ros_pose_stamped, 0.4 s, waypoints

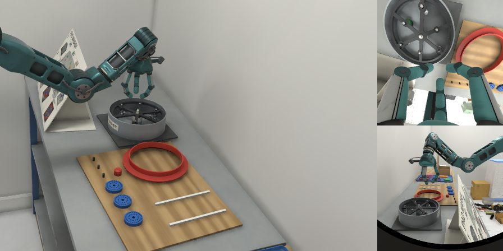R 590 143 197, -3 0 -100, -25 -97 1, 31, tips 0 -25 151, 19 11 151, -21 12 151. Base. Camera 75 -1301 945, 40 78 -49, 91 -39 13
pose: {position: {x: 0.5900, y: 0.1426, z: 0.1966}, orientation: {x: 0.992, y: -0.124, z: -0.014, w: 0.002}}
gripper: {position: 0.0313}
thumb: {thumb_x: 0.0000, thumb_y: -0.0246, thumb_z: 0.1513}
index: {index_x: 0.0195, index_y: 0.0113, index_z: 0.1509}
middle: {middle_x: -0.0215, middle_y: 0.0124, middle_z: 0.1511}
base: {forward: 0.0000, left: 0.0000, turn_left: 0.000}

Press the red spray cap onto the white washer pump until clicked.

pose: {position: {x: 0.5383, y: 0.0457, z: 0.1574}, orientation: {x: 0.931, y: -0.361, z: 0.052, w: -0.025}}
gripper: {position: 0.0354}
thumb: {thumb_x: 0.0000, thumb_y: -0.0261, thumb_z: 0.1521}
index: {index_x: 0.0230, index_y: 0.0127, index_z: 0.1520}
middle: {middle_x: -0.0231, middle_y: 0.0129, middle_z: 0.1523}
base: {forward: 0.0001, left: 0.0000, turn_left: 0.000}
